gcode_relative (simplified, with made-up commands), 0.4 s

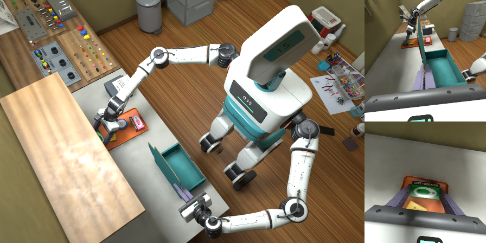R 720 -389 823, 56 -1 -83, -2 -100 0, 89. L 556 73 944, -2 -86 -50, -100 2 0, 3. Base. Camera 752 281 2120, -31 -34 -89, -80 60 4

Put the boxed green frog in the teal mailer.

T1 G91 G1 X-0.2 Y-0.7 Z16.8 A0.0 B0.0 C0.0 S87.4
T2 G91 G1 X0.0 Y0.0 Z0.0 A0.0 B0.0 C0.0 S0.0
